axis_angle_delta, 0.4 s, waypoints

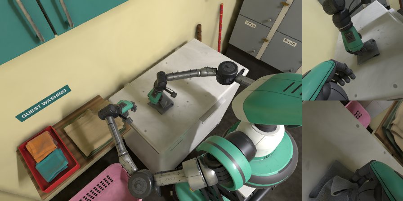R 543 94 909, 16 -46 -87, -2 88 -47, 0, tips 16 46 122, 22 61 127, 4 57 126, -12 52 122, -27 53 109. L 522 317 999, 1 -6 -100, -39 92 -6, 55, tips 15 -12 124, 21 -81 126, 4 -82 125, -13 -82 122, -28 -84 109. Base. Camera 11 512 1906, 47 -31 -83, -60 -80 -4

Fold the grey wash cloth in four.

right position: -0.1 0.3 -0.1; rotation: 1.00 0.00 -0.04 0.5; gripper: 1.3; thumb: -0.1 -1.6 0.2; index: -0.1 0.2 -0.1; middle: 0.0 0.5 0.0; ring: 0.0 1.1 0.0; little: -0.1 1.1 0.0
left rotation: -0.62 -0.43 0.66 0.1; gripper: 5.5; thumb: 0.0 0.0 0.0; index: 0.0 0.0 0.0; middle: 0.0 0.1 0.0; ring: 0.0 0.0 0.0; little: 0.0 0.0 0.0
base: 0.0 0.0 0.0
